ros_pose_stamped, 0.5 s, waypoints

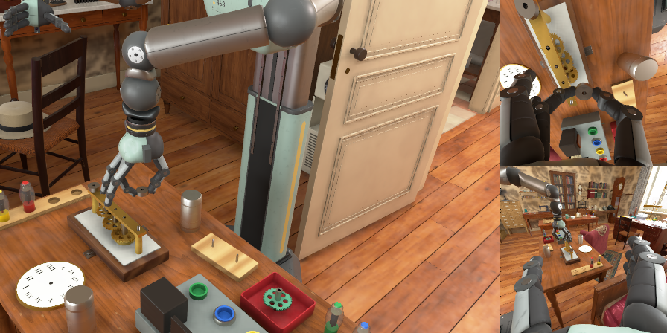R 536 -347 357, 41 91 -7, 91 -40 8, 126, tips 0 -75 145, 23 74 147, 0 74 147, -23 74 147. L 584 216 158, 0 -1 -100, -94 35 0, 21, tips 0 21 145, 23 -78 145, 0 -18 146, -23 -78 145. Base. Camera 1090 978 791, -64 -57 -52, -71 70 10
right_pose: {position: {x: 0.5357, y: -0.3470, z: 0.3575}, orientation: {x: -0.597, y: -0.423, z: -0.588, w: 0.346}}
right_gripper: {position: 0.1261}
right_thumb: {thumb_x: 0.0000, thumb_y: -0.0753, thumb_z: 0.1451}
right_index: {index_x: 0.0230, index_y: 0.0736, index_z: 0.1467}
right_middle: {middle_x: 0.0000, middle_y: 0.0736, middle_z: 0.1467}
right_ring: {ring_x: -0.0230, ring_y: 0.0736, ring_z: 0.1467}
left_pose: {position: {x: 0.5841, y: 0.2158, z: 0.1580}, orientation: {x: 0.571, y: -0.821, z: 0.002, w: 0.003}}
left_gripper: {position: 0.0210}
left_thumb: {thumb_x: 0.0000, thumb_y: 0.0210, thumb_z: 0.1445}
left_index: {index_x: 0.0230, index_y: -0.0780, index_z: 0.1449}
left_middle: {middle_x: 0.0000, middle_y: -0.0177, middle_z: 0.1455}
left_ring: {ring_x: -0.0230, ring_y: -0.0775, ring_z: 0.1448}
base: {forward: 0.0000, left: 0.0000, turn_left: 0.000}

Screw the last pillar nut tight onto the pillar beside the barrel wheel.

right_pose: {position: {x: 0.5358, y: -0.3471, z: 0.3575}, orientation: {x: -0.597, y: -0.423, z: -0.587, w: 0.346}}
left_pose: {position: {x: 0.6262, y: 0.2642, z: 0.1612}, orientation: {x: 0.801, y: -0.599, z: 0.001, w: 0.001}}
left_gripper: {position: 0.0066}
left_thumb: {thumb_x: 0.0000, thumb_y: 0.0041, thumb_z: 0.1381}
left_index: {index_x: 0.0230, index_y: -0.0776, index_z: 0.1451}
left_middle: {middle_x: 0.0000, middle_y: 0.0069, middle_z: 0.1345}
left_ring: {ring_x: -0.0230, ring_y: -0.0772, ring_z: 0.1450}
base: {forward: 0.0001, left: -0.0001, turn_left: 0.000}
